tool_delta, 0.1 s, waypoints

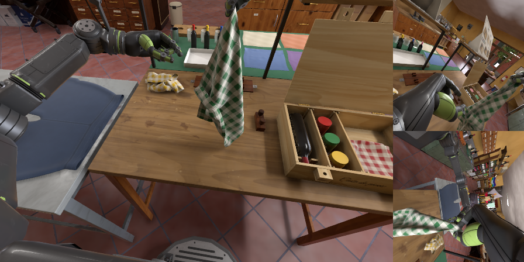R 67 102 387, -23 83 52, -92 -1 -39, 0, tips 13 40 124, 17 50 125, 7 45 63, -10 43 56, -22 42 51. L -63 232 466, 80 28 -52, -54 -1 -84, 11, tips 15 -28 124, 15 -65 126, 6 -43 74, -10 -40 67, -21 -39 60. Base. Head 8 50. Camera 529, 0 77 64, 100 0 0

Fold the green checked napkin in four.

R500500499t505520492i504482492m500500501r500500500l501499501 L504501510496501501501t501500500i500500500m500500499r500500500l500501500 B500500500 E500500
